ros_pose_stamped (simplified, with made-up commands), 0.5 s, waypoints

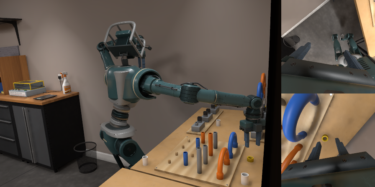R 341 -676 71, -1 -1 -100, 94 -34 0, 47. L 302 269 412, 0 -1 -100, -27 -96 1, 110. Base. Camera -625 -1344 585, 48 85 -21, 86 -50 -8
right_pose: {position: {x: 0.3412, y: -0.6763, z: 0.0710}, orientation: {x: 0.818, y: 0.575, z: -0.005, w: 0.001}}
right_gripper: {position: 0.0472}
left_pose: {position: {x: 0.3018, y: 0.2693, z: 0.4119}, orientation: {x: 0.990, y: -0.138, z: 0.000, w: 0.004}}
left_gripper: {position: 0.1100}
base: {forward: 0.0000, left: 0.0000, turn_left: 0.000}

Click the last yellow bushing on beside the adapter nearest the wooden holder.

right_pose: {position: {x: 0.3366, y: -0.6863, z: 0.0436}, orientation: {x: 0.802, y: 0.597, z: -0.005, w: 0.001}}
left_pose: {position: {x: 0.3019, y: 0.2694, z: 0.4118}, orientation: {x: 0.990, y: -0.137, z: 0.000, w: 0.004}}
base: {forward: 0.0001, left: 0.0001, turn_left: 0.000}
